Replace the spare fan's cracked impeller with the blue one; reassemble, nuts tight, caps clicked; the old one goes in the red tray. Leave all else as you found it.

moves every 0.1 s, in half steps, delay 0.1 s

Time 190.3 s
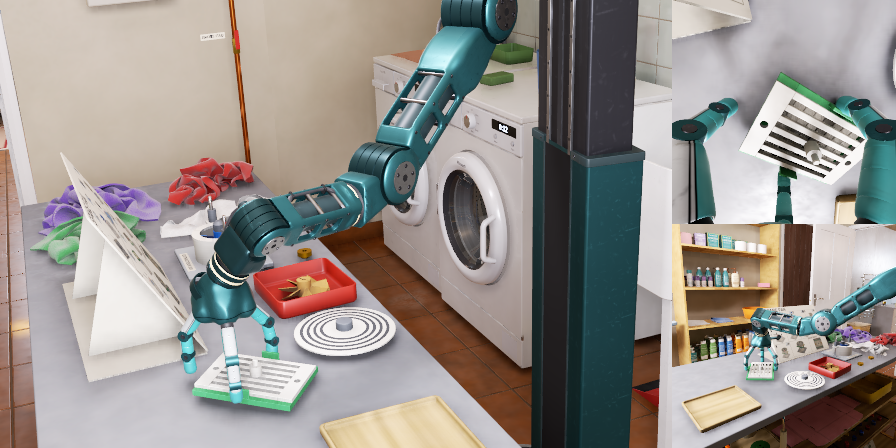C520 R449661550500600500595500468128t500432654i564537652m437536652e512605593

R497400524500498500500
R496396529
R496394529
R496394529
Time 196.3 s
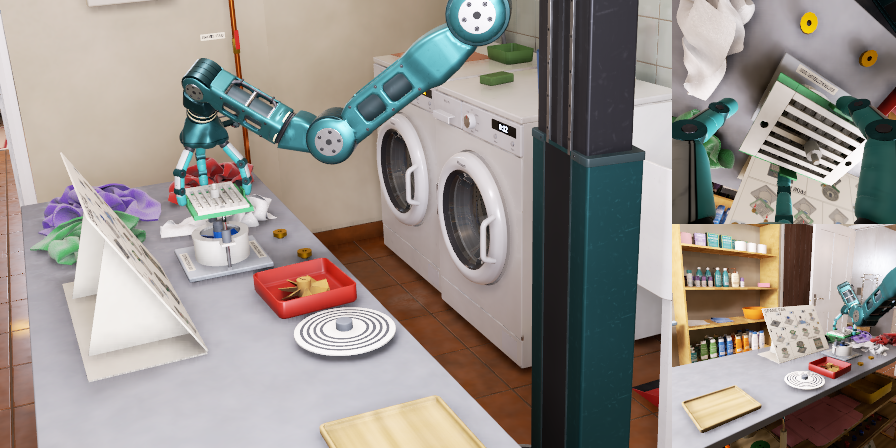C520 R428636684500600500533500406127t500432654i564537652m437536652e493605655

R500510500
R500510500
R500510500
R500510500
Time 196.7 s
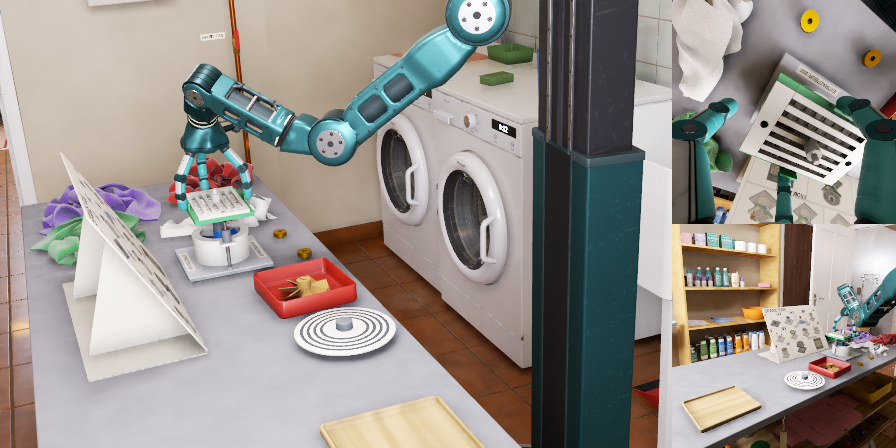C520 R428638684500600500533500406127t500432654i564537652m437536652e493605655

R501508498
R503504497
hold
R503500500
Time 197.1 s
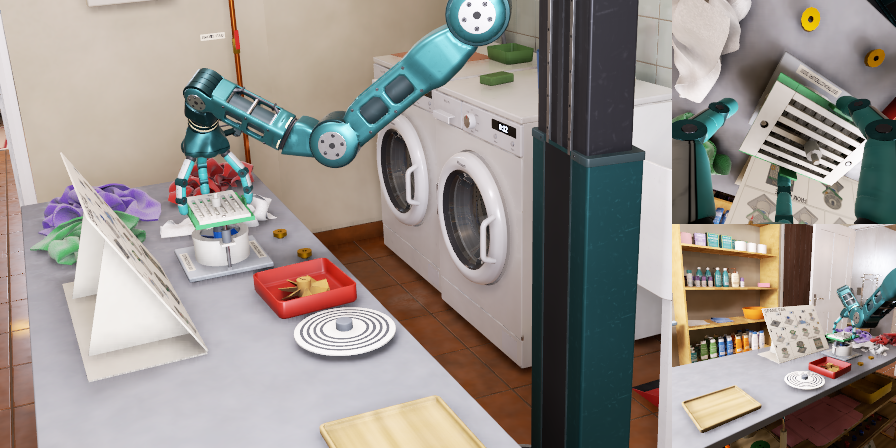C520 R428640684500600500533500406127t500432654i564537652m437536652e494606654

R503500503
R500500503
R497500503
R497500500
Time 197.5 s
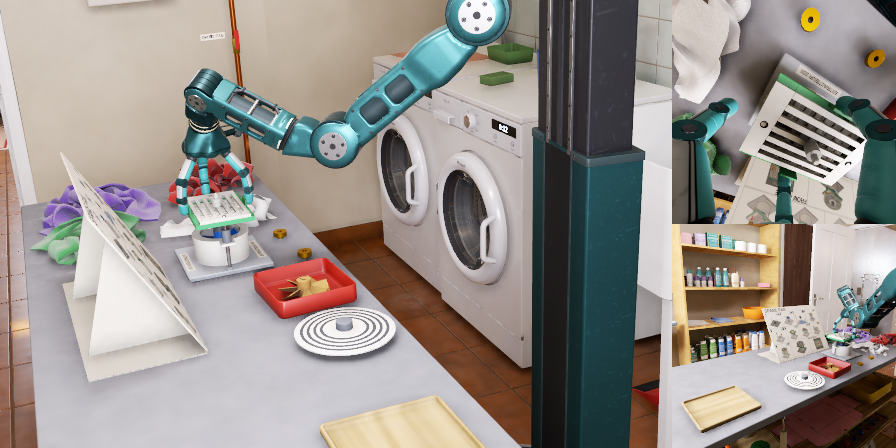C520 R428640684500600500533499406127t500432654i564537652m437537652e494606655

R497500497
R498502499
R500504500
R501508498
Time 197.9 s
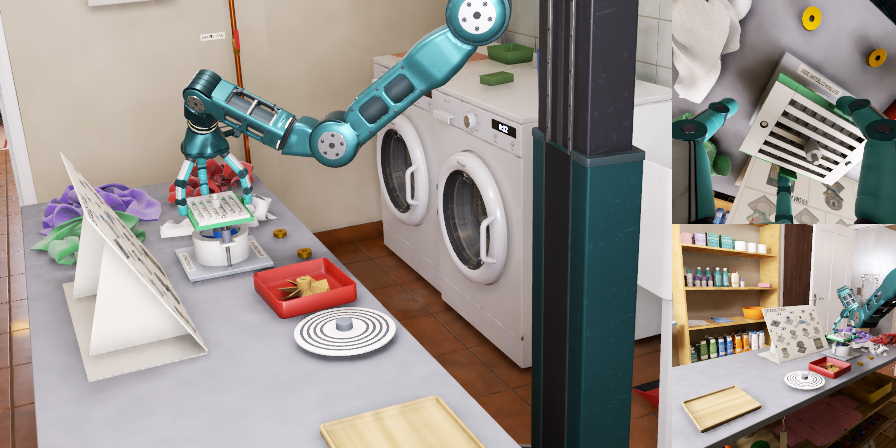C520 R428641684500600500533500406127t500432654i564537652m437537652e494606655

R501508498
R500508500
R500508500
R500508500
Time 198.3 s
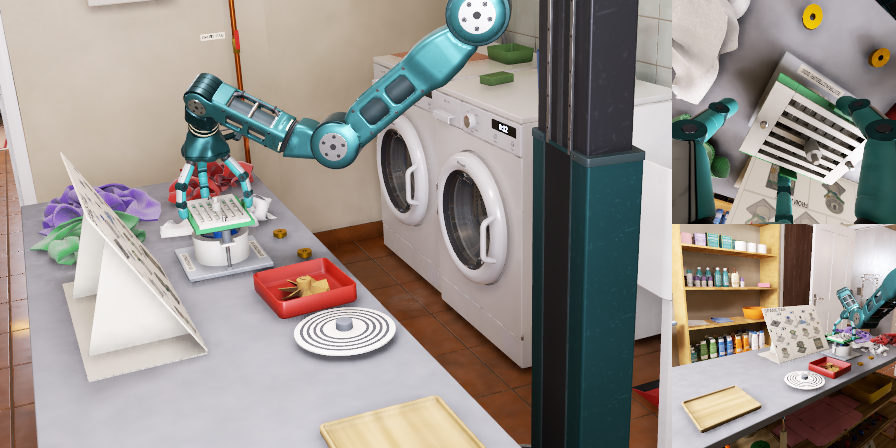C520 R428642684500600500533500406127t500432654i564537652m437537652e494607654

R500508500
hold
hold
hold
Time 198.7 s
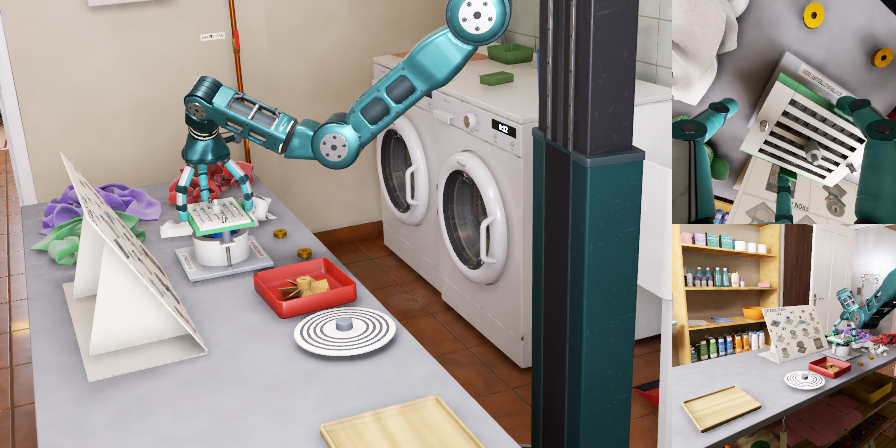C520 R428643684500600499533499406128t500432654i564537652m437537652e494607654

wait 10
R500500500
Rt500498499i491495502m509495502
R500498500t500493499i498499502m501499502
R501496498t500489499i504503501m495503501
R501484498t500490499i506503500m494504500
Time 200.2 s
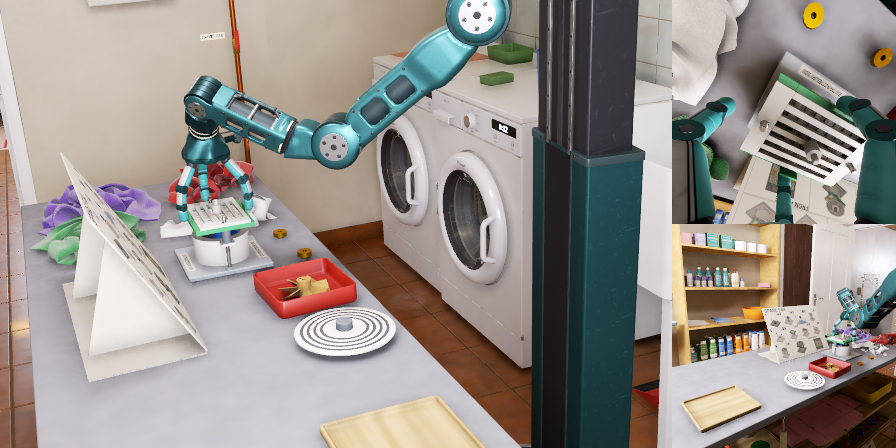C520 R428643684500600499533499406134t500425653i566538653m435538653e494607654

R501470498i506503500m494504499
R506448500502498501500i503501500m497502500
R515438498500494500500
R538456490501484498500m501500500
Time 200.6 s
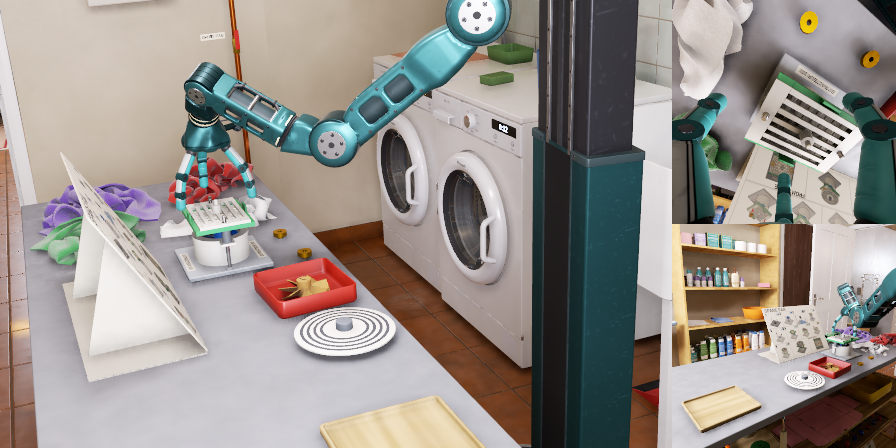C520 R429633684500600500535500406147t500419653i571541653m429541653e493605655

R563486486501476498500
R581512481498468499500
R591524481498464499500t500503500i498499500m502499500
R592528480500464500500t500509500i493496500m506496500
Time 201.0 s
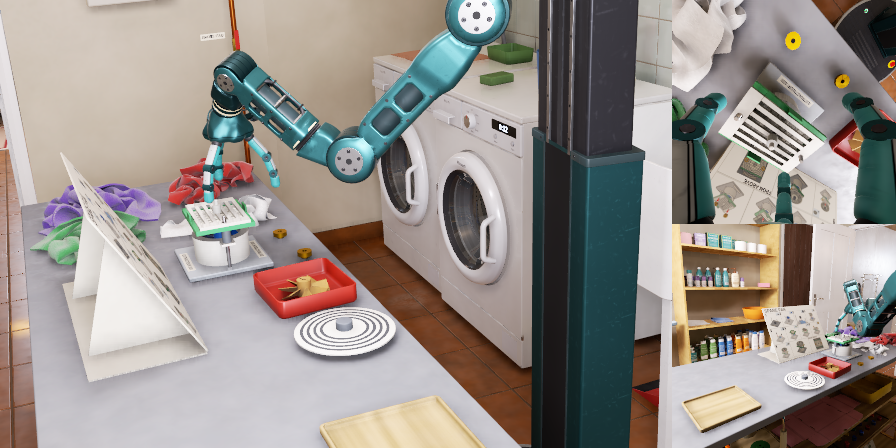C520 R446634680500600500555500417145t500420653i570541653m431540652e505617653

R587528480500466500500t500511500i490494500m510494500
R577538482500470497500t500510500i490494500m510494500
R567552484500474497500t500506500i491495500m510494500
R563566486498474499500t500504500i491495500m510494500
